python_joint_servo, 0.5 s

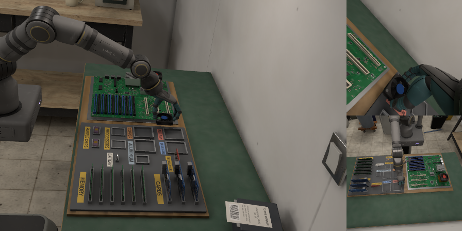R joints 34 40 33 82 -26 27 5, 627 -77 69, -1 0 -100, 100 0 -1, 53, tips 13 6 105, 20 72 105, 6 72 105. Torso joints 544. Base. Camera 410 -1322 798, 17 85 -49, 98 -12 13
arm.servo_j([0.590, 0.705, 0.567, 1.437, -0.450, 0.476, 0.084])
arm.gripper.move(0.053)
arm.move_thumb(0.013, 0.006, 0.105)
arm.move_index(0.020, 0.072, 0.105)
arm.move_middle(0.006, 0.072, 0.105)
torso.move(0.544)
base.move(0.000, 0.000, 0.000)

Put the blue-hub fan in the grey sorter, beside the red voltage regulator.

arm.servo_j([0.716, 1.021, 0.677, 0.997, -0.453, 0.658, -0.215])
arm.gripper.move(0.038)
arm.move_thumb(0.014, 0.022, 0.104)
arm.move_index(0.020, 0.062, 0.105)
arm.move_middle(0.005, 0.064, 0.104)
